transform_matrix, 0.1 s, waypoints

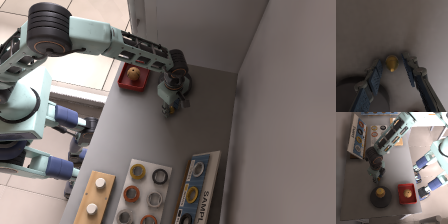R 574 1 24, -1 0 -100, -77 -64 1, 43. Camera 512 -493 952, 5 46 -89, 100 -6 2
matrix: 0.642 -0.766 -0.010 0.574 -0.766 -0.642 0.003 0.001 -0.009 0.005 -1.000 0.024; gripper: 0.043

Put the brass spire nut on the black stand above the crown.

matrix: 0.639 -0.769 -0.004 0.574 -0.769 -0.639 0.001 0.001 -0.003 0.002 -1.000 0.025; gripper: 0.004
